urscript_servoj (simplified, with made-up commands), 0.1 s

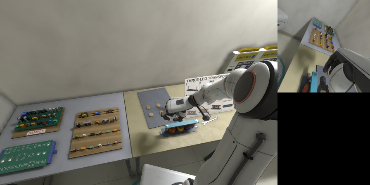R joints 10 19 121 26 69 -151, 475 63 155, 0 2 -100, -4 100 2, 5, tips 24 47 155, 26 86 156, 9 62 105, -14 57 94, -30 56 84. Torso joints 593. Base. Camera 19 174 859, 67 15 -73, 22 -98 0
servoj([0.1661, 0.3367, 2.1090, 0.4573, 1.1961, -2.6422])
rq_move(245)
set_thumb([0.024, 0.047, 0.155])
set_index([0.026, 0.086, 0.156])
set_middle([0.009, 0.062, 0.105])
set_ring([-0.014, 0.057, 0.094])
set_little([-0.030, 0.056, 0.084])
set_torso([0.593])
set_base([0.000, 0.000, 0.0000])

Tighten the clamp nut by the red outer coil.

servoj([0.1234, 0.3756, 2.0833, 0.4006, 1.2493, -2.7269])
set_index([0.025, 0.085, 0.156])
set_base([0.000, 0.000, -0.0003])
